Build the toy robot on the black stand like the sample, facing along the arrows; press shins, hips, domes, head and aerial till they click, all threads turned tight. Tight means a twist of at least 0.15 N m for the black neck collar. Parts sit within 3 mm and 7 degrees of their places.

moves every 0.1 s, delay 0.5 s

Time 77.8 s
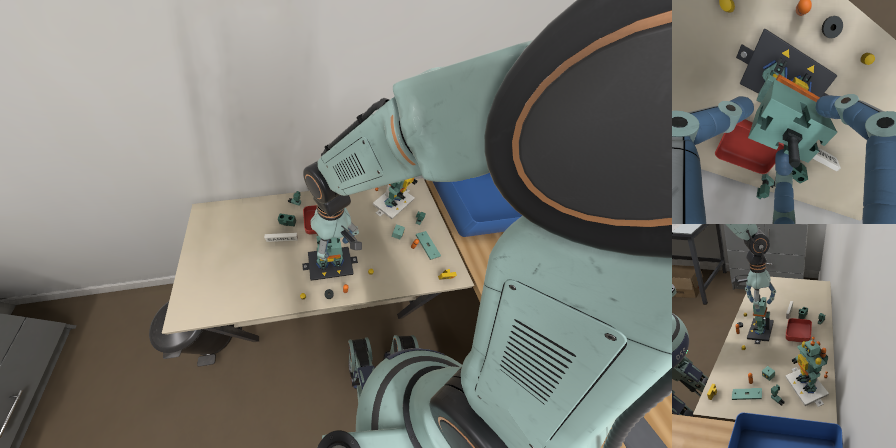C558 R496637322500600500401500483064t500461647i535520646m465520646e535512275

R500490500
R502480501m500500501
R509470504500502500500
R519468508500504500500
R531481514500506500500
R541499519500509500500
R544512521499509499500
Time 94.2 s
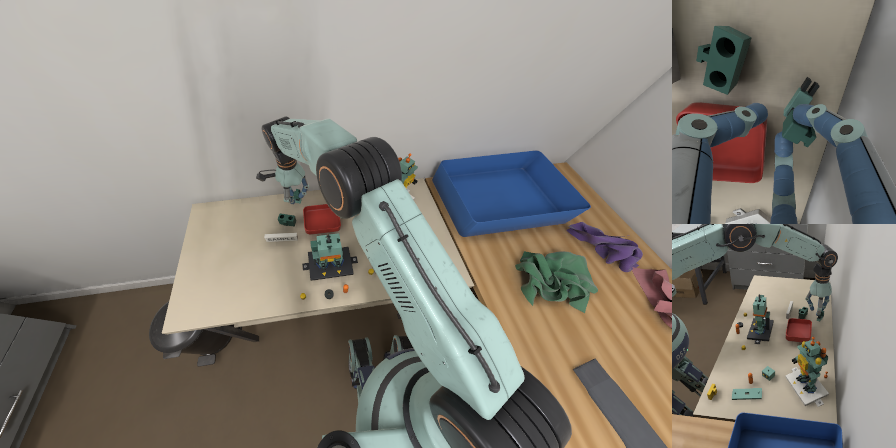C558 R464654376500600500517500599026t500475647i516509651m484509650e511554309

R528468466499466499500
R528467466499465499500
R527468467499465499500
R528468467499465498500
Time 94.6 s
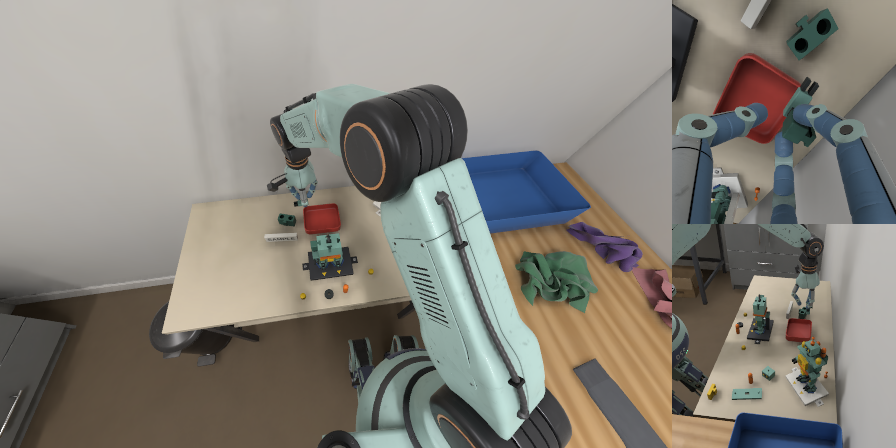C558 R477638360500600501461499592026t500475647i516509651m484509650e521532298

R529467466499465498500
R529468466498465499500
R528473466498465499500
R526493468499467499500
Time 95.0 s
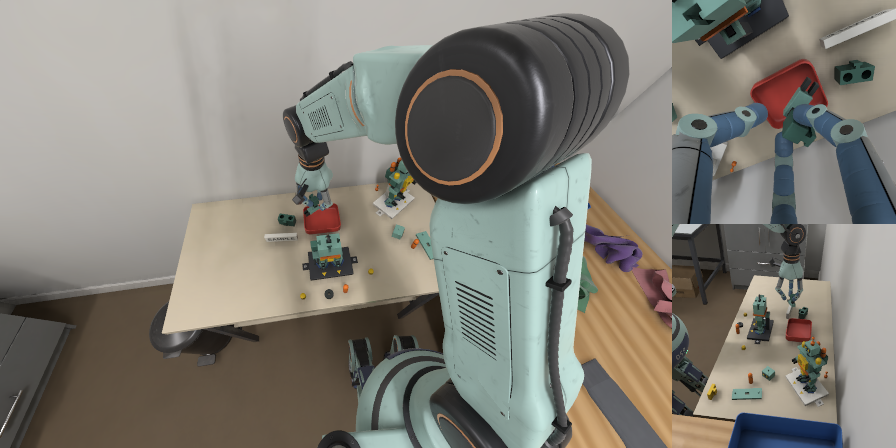C558 R488626348500600501425499566026t500475647i516509651m484509650e532517283

R523514472499471499500
R514532484499482499500
R505539495499493499500
R501534500
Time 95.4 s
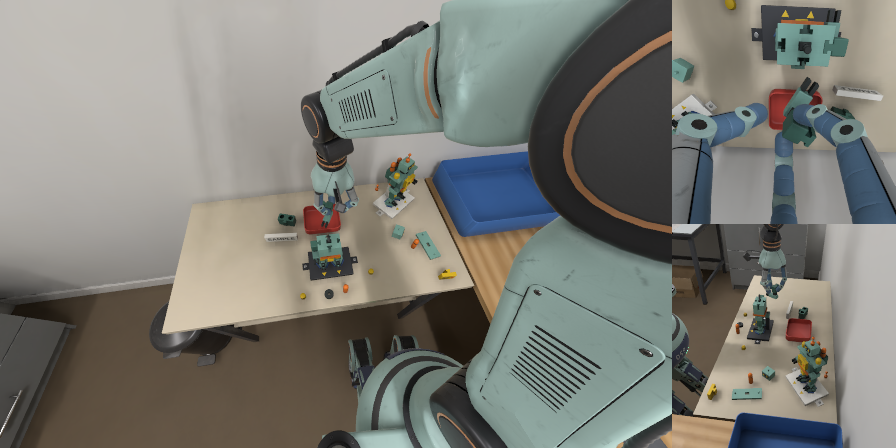C558 R502611332501600501401501513026t500475647i516509651m484509650e543508266

R500522501
R500510500
hold
hold
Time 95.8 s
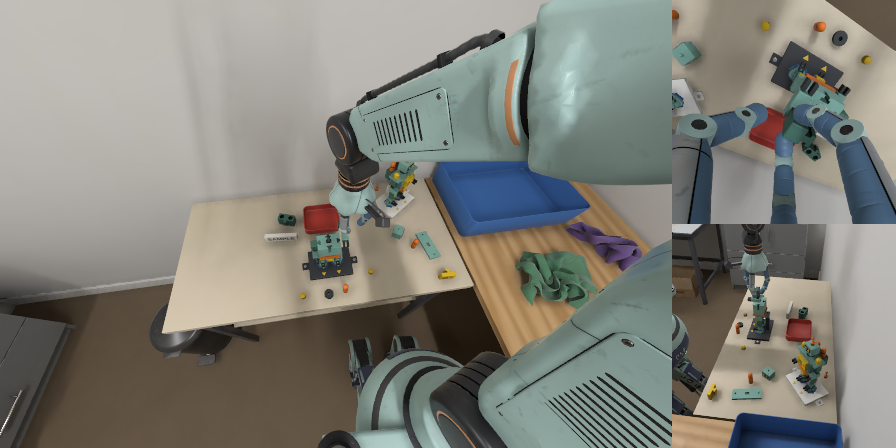C558 R508623324501600500401502484026t500475647i516509651m484509650e545507265

hold
R498501500499500502500
R496501501499500503500
R497501501
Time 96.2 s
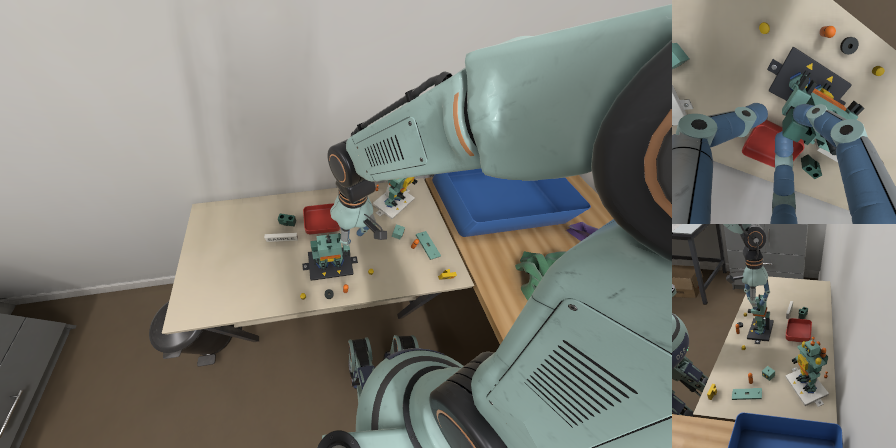C558 R508629324502600500401502484026t500475647i516509651m484509650e543508268

hold
R500502500
R500504500
R500506500
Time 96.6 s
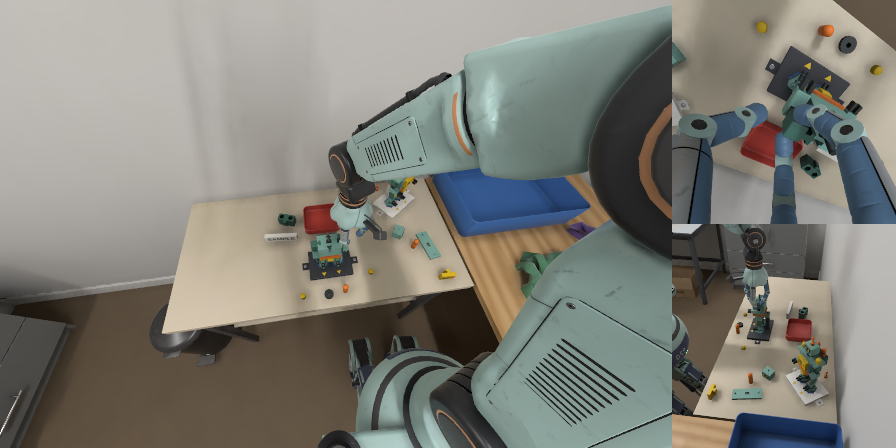C558 R508629324499600499401499484026t500475647i516509651m484509650e543508268

R500507500
hold
hold
hold
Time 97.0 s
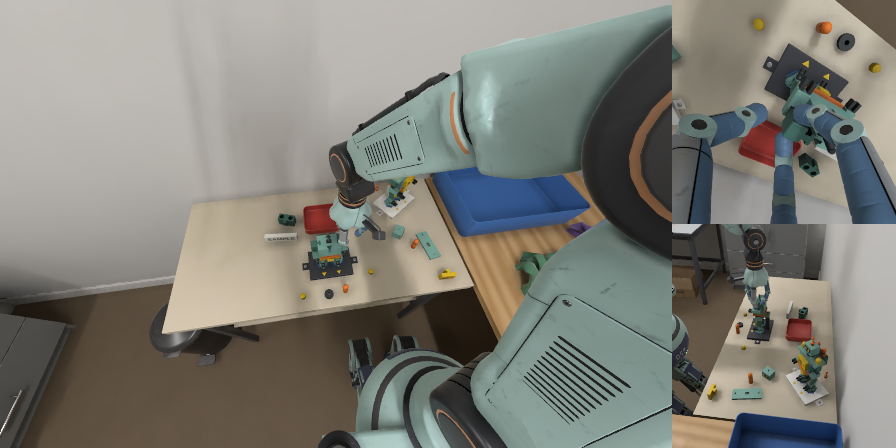C558 R507630324499600499401499484026t500475647i516509650m484509650e542509269

R500507500
R500513500
R500512501
R500508501
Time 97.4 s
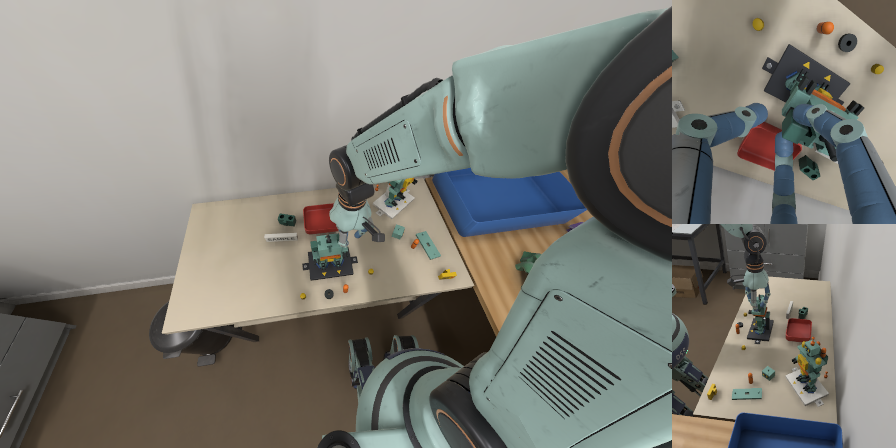C558 R507631324499600499401499484026t500475647i516509651m484509650e542509270

hold
hold
R499500500
hold
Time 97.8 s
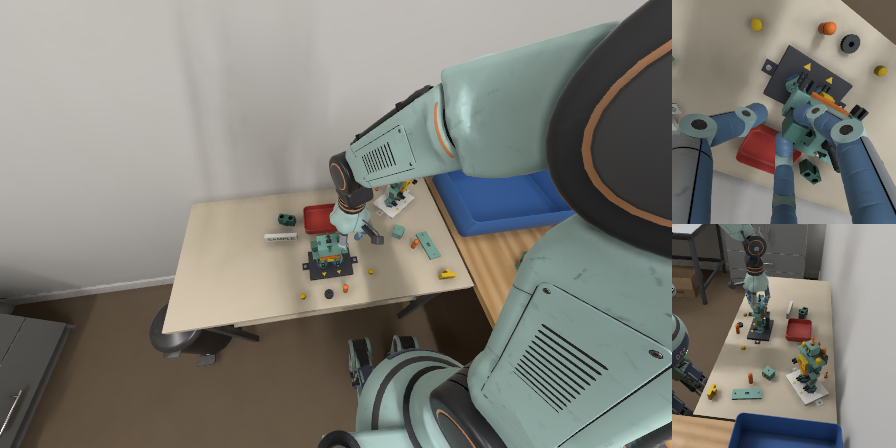C558 R507636324499600499401499484026t500475647i516509651m484509650e541510272

hold
R500500500
Ri497500499m503500499
R501500500i500499500m500499500
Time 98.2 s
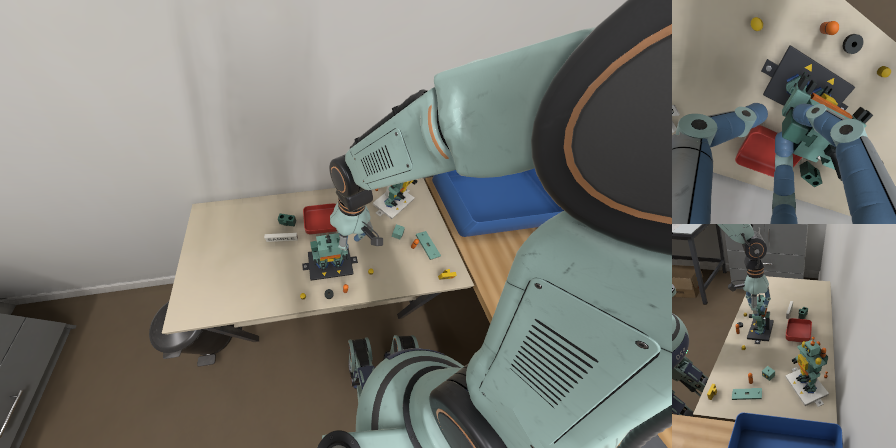C558 R507636324499600499401499484026t500475647i516509650m484509650e540511273

R502500500t500498500i502501500m498501500
R502500500t500495500i504502500m496502500
R502500500t500493500i510506498m490506498
Rt500498500i508506497m493505497
Rt500503500i504503497m497502497
Rt500506500i499501498
Rt500504500m501499499
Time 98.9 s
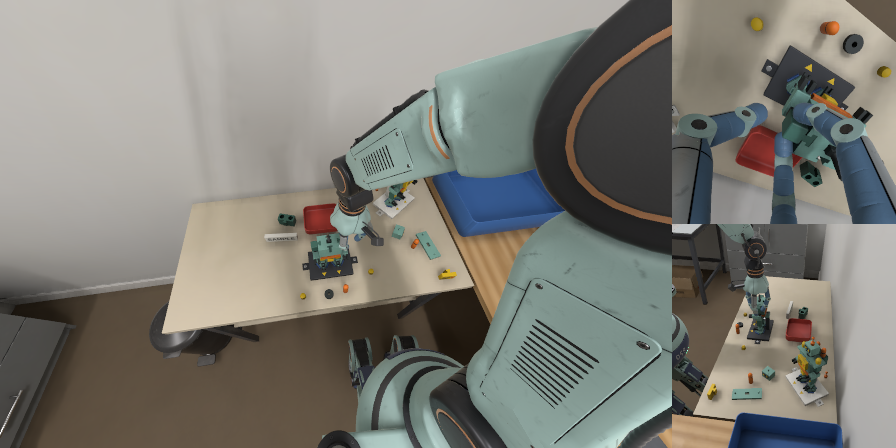C558 R508636324499600499401499484030t500473647i518509651m482510650e540510273

R500495500t500488500i510506499m489506499
R500486500t500486500
R507480498499505500500i510506500m490506500
R520478495499512500500
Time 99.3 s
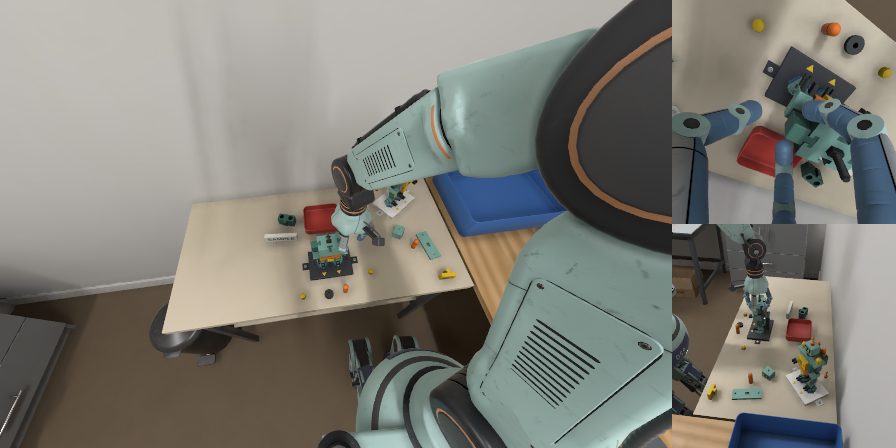C558 R508636324499600499401499484040t500472647i525513648m476514647e541510273

R533488492500519500500i502501500
R542506489500524500500
R545519489500527499500
R546523489499528499500
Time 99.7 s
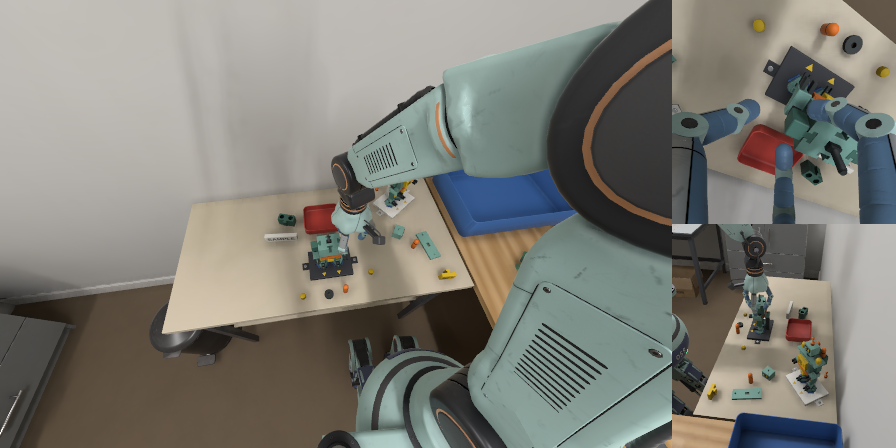C558 R509631324499600499401499487061t500461647i533519647m467519646e543509269

R547524488500528499500
R547523488500527498500
R547522488500527498500
R547523489500528499500
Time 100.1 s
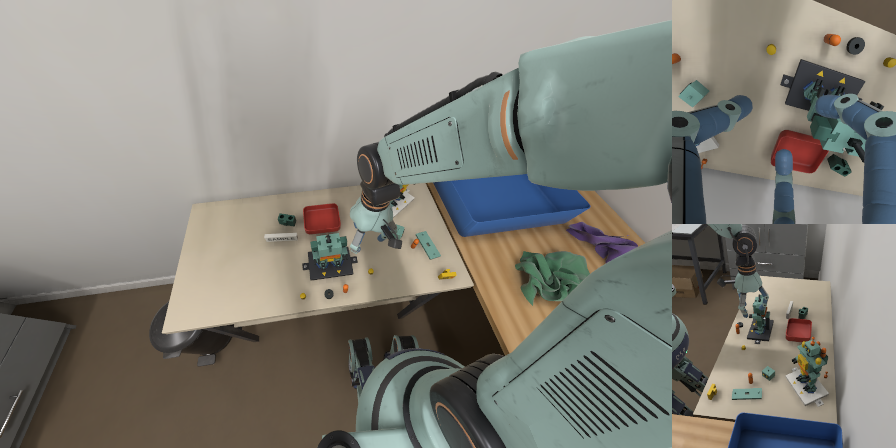C558 R526632320499600499402499520064t500460647i535520647m465520647e548506263

R546523489500527499500
R548524489500528498500
R548523488500528498500
R547523489500527499500
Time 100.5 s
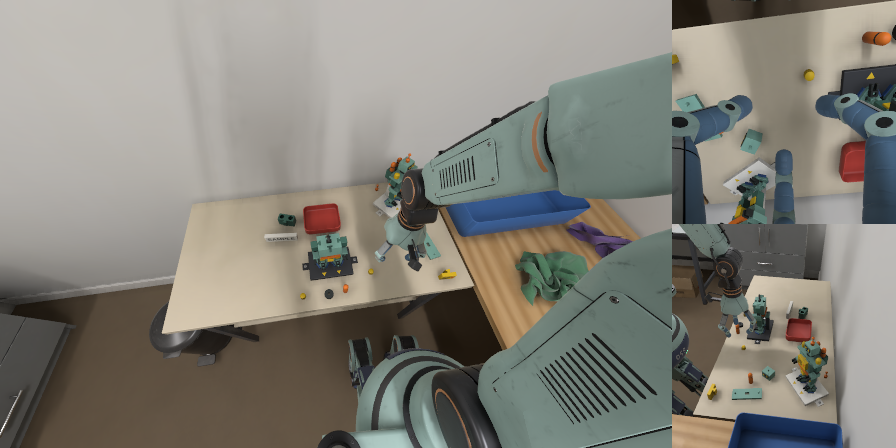C558 R547642315499600499419500559064t500460647i535520647m465520647e551507266

R545522489500526499500
R541520490500523499500
R532516492500518499500
R522511495500513499500
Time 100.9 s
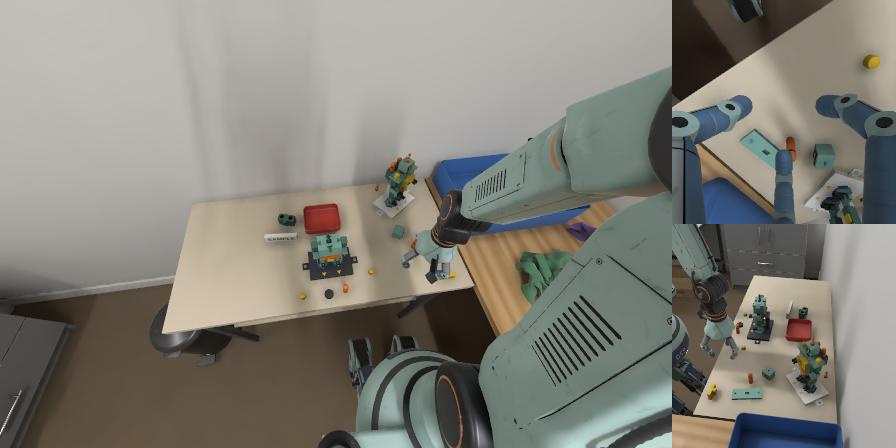C558 R565651311499600499446500584064t500460647i535520647m465520647e557510274

R512506498500507498500
R504502499500503499500
hold
hold
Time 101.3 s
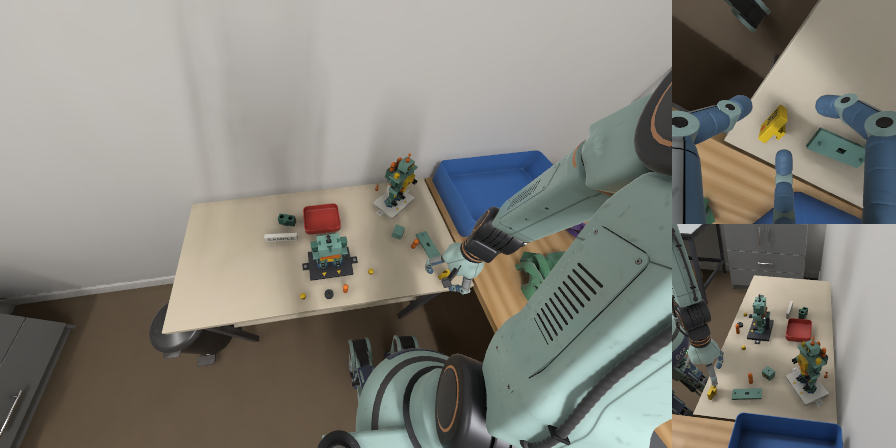C558 R584660306499600499483500598064t500460647i535520647m465520647e567515282

hold
R500506500
R500512500
R501513501
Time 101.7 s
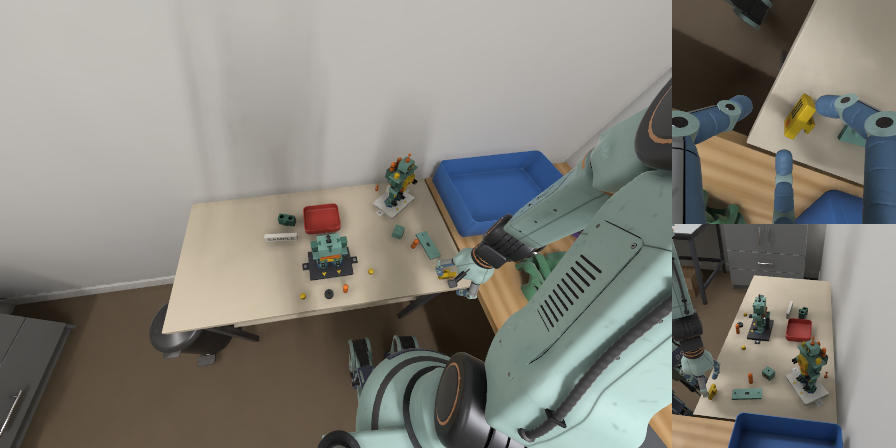C558 R588662305500600500490500599064t500460647i535520647m465520647e570516283

R500511501
R500506500
hold
hold
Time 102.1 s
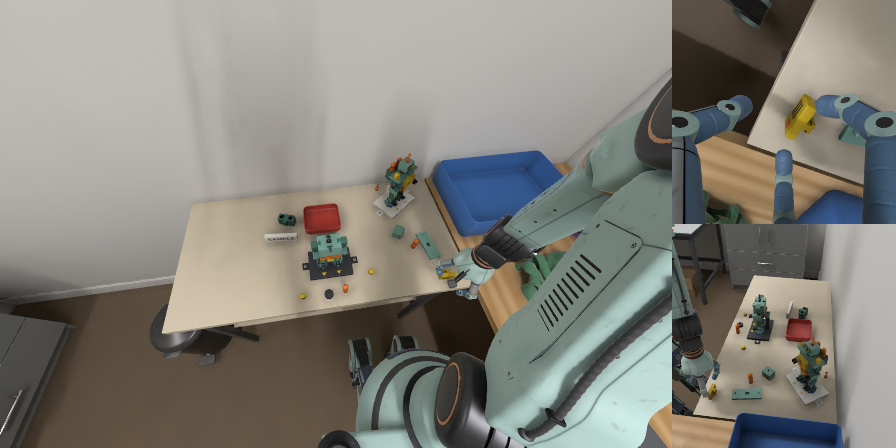C558 R588663305500600500490500599064t500460647i535520647m465520647e571518286

Ri495497500m505497500
Ri497498502m503498502
Ri497498501m503498501
Ri496498501m503498501
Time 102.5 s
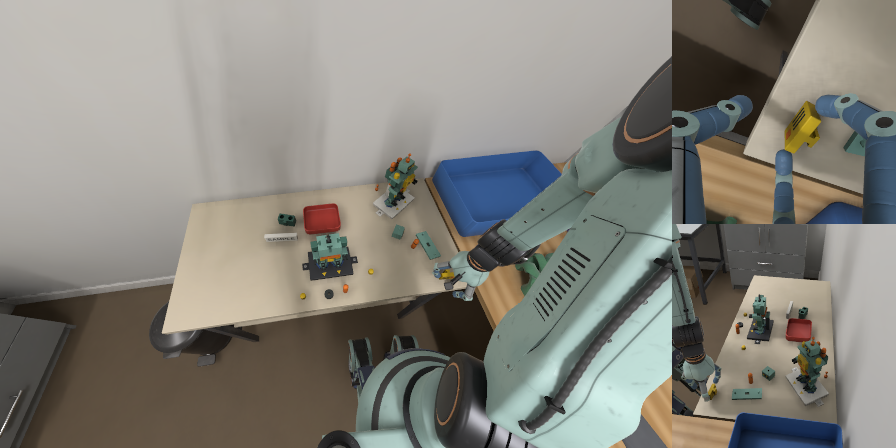C558 R588667306500600500490500599064t500460647i535520647m465520647e572520288

Ri496498501m504498501
hold
Ri496498501m504498501
Ri496499501m504499501
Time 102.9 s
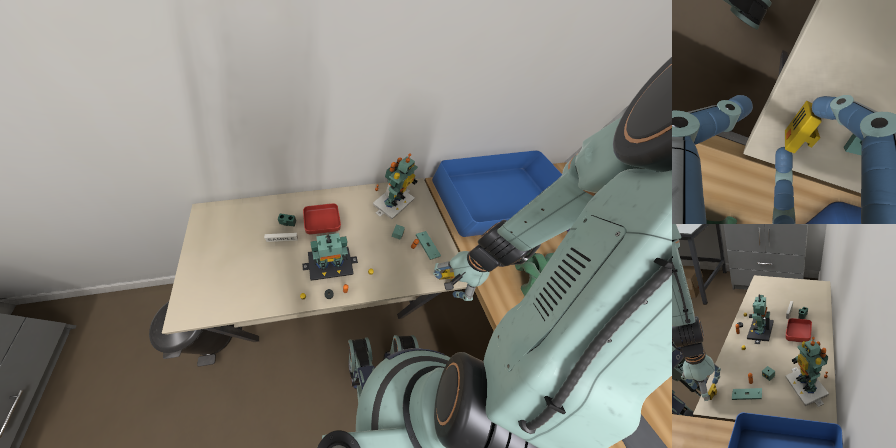C558 R588667306500600500490500599060t500460647i532518648m468518648e572520288

hold
Ri495500501m505500501
hold
R500501500i495501501m505500501
R499500500
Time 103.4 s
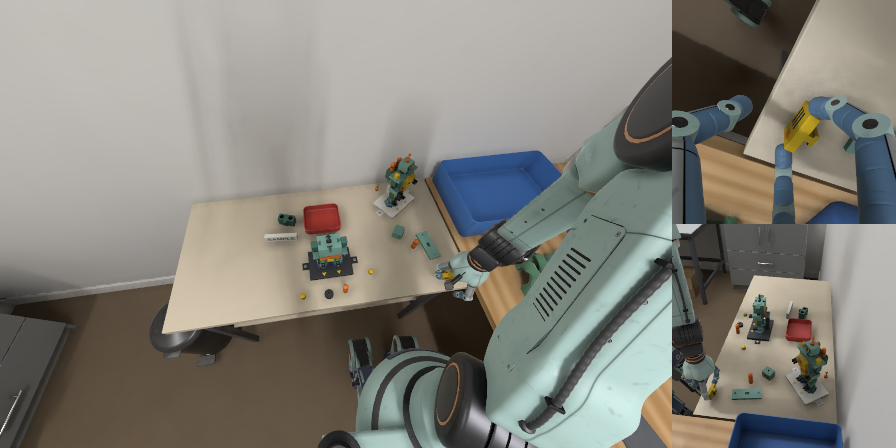C558 R588667306500600500490500599056t500460647i529516650m470516650e572520288

R496493500
R491484500
R478478501500499500500
R466476502
R460475502
R459474502499499500500
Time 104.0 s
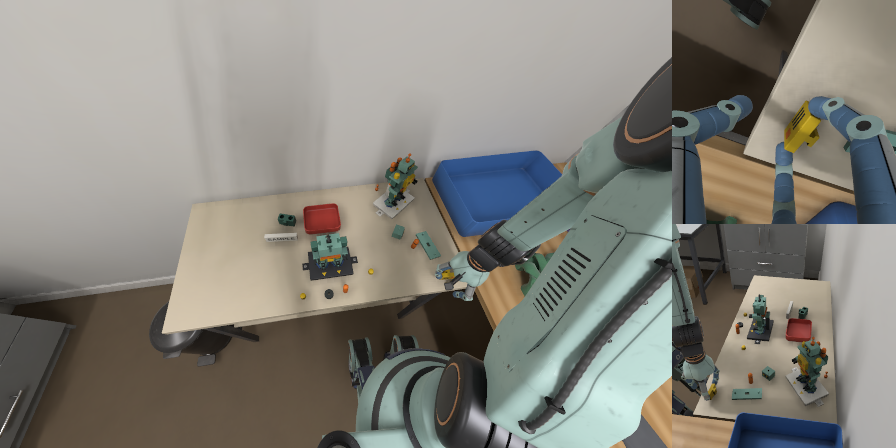C558 R587666305500600500490500599056t500460647i529518652m471517652e571519287

R457473502
R457474502500499501500
R456474502500499501500
R456476502499499501500
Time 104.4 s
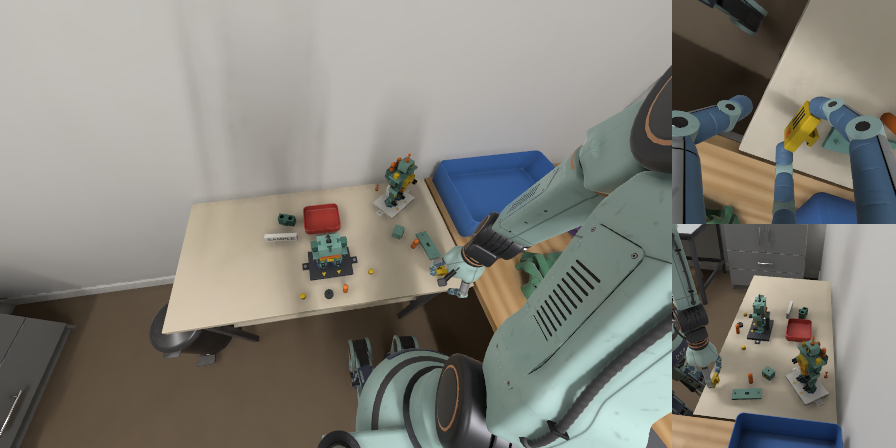C558 R577657306500600500489500599056t500460647i529518652m471517652e561512277

R455477503499498501500
R454478503
R454481503
R453483503499499502500
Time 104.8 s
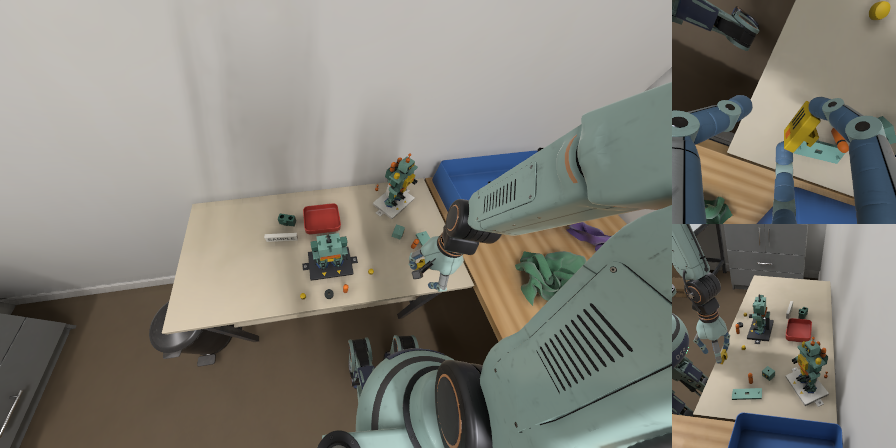C558 R556644307501600500487501599056t500460647i529518652m471517652e553506263

R452485503499498502500
R451486503
R450487503499499501500
R451488503499499501500
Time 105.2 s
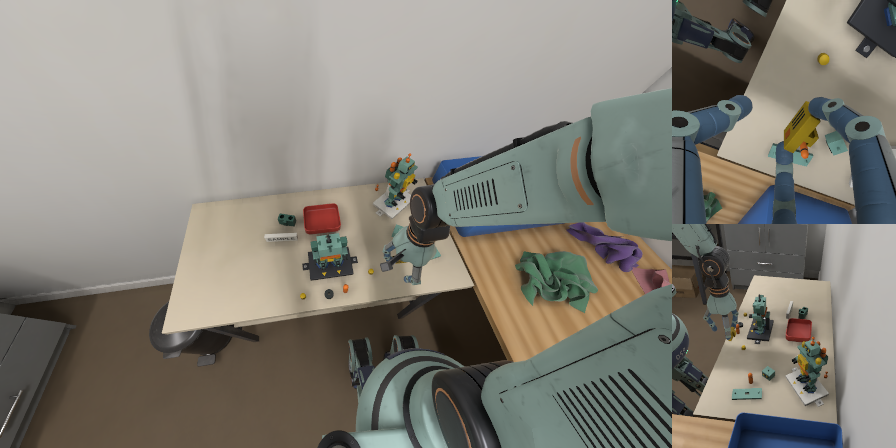C558 R536635307502600499485501599055t500460647i528518652m472517652e551504255

R453489503
R458492502499498501500
R471501502
R485510501
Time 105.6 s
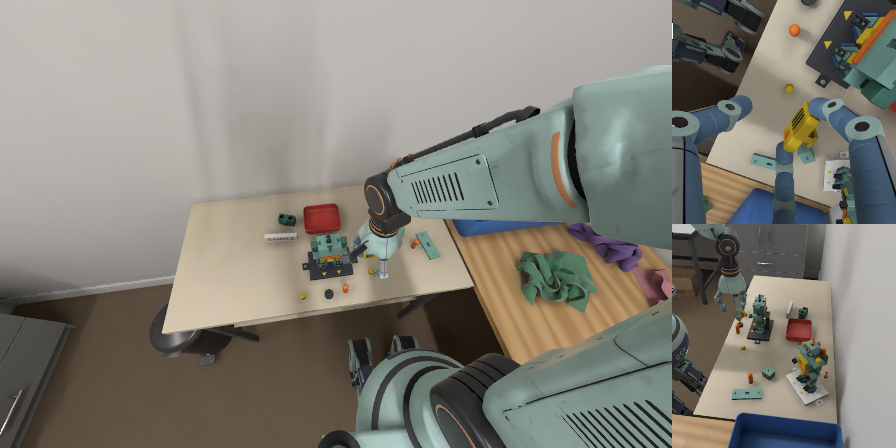C558 R515628308502600499483502599055t500460647i528518652m472517652e549505257

R494509501
R499503500
hold
R500500500500500501500
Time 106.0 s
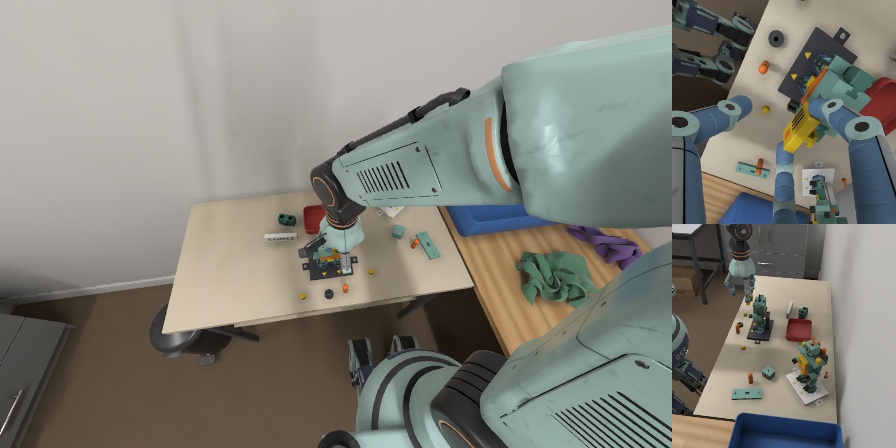C558 R499625309502600498481502598055t500460647i528518652m472517652e543506262

hold
hold
R500500502500499500500
R499501504499498500500
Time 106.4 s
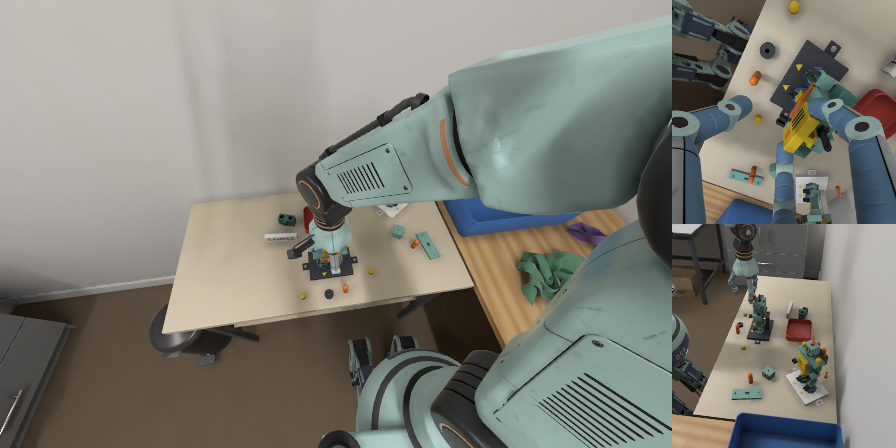C558 R497628309501600498481502598055t500460647i528518652m472517652e542507264

R499501503499498501500
hold
R500501500500500500500
R500503500
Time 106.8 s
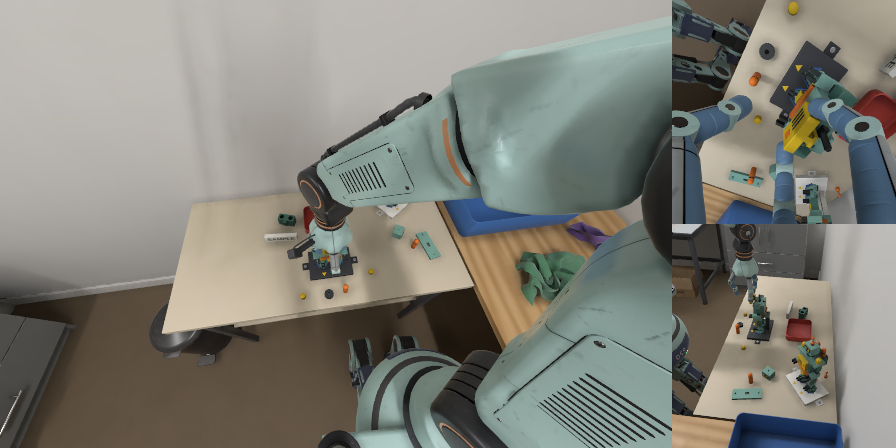C558 R497628309500600498481502598055t500460647i528518652m472517652e542507264

R500504500
R500504500
R500504500
R500504500
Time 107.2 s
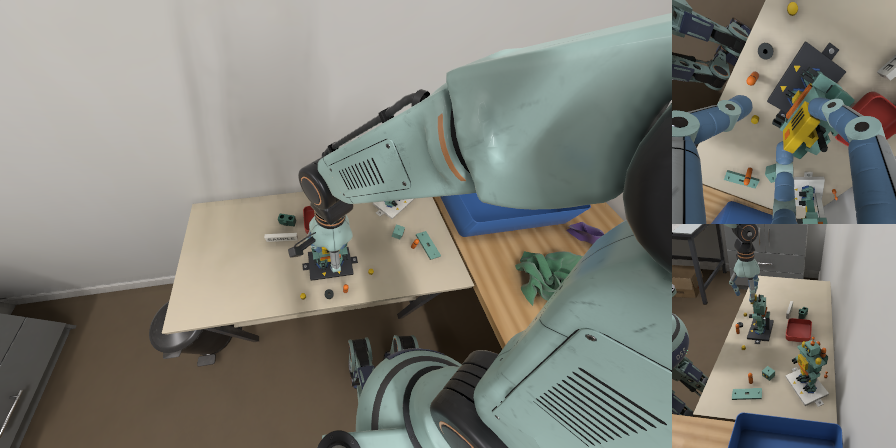C558 R496628310500600497479503598055t500460647i528518652m472517652e541507265

hold
hold
hold
R500507500
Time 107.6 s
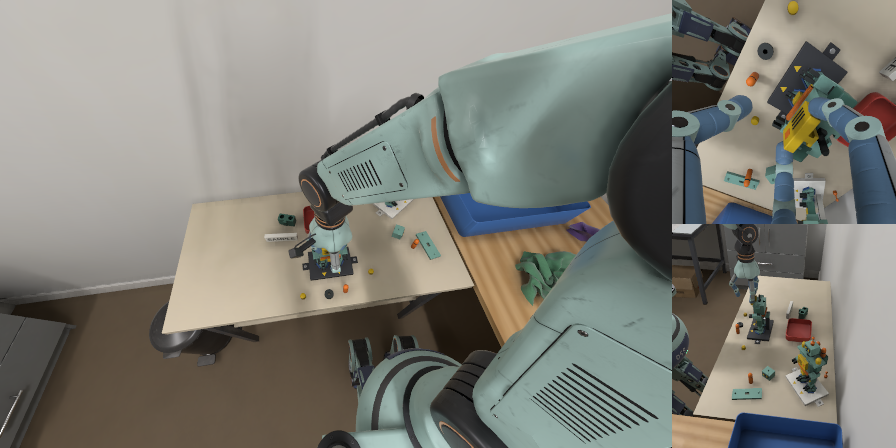C558 R496630310500600497479503598055t500460647i528518652m471517652e540508266

R500513500
R500512500
R499507500
R500505500m504502500
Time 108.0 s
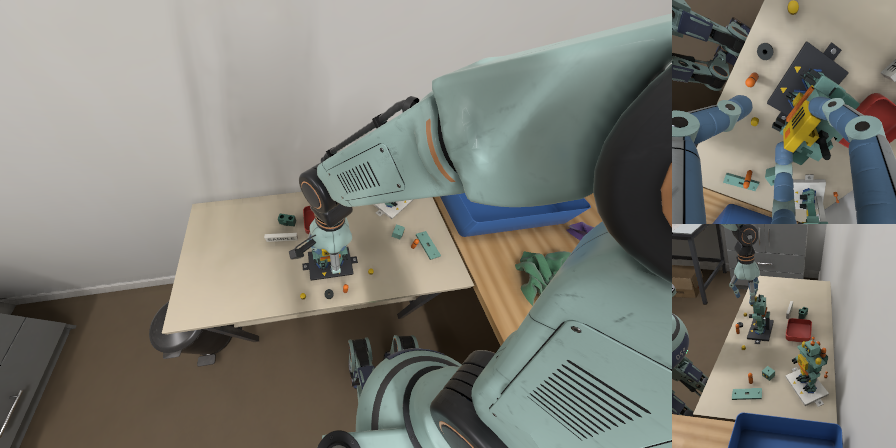C558 R496631310500600497479503598056t500460647i529518652m470517652e540508266

R500503501
hold
Rm505502499
Ri497500500m504501500
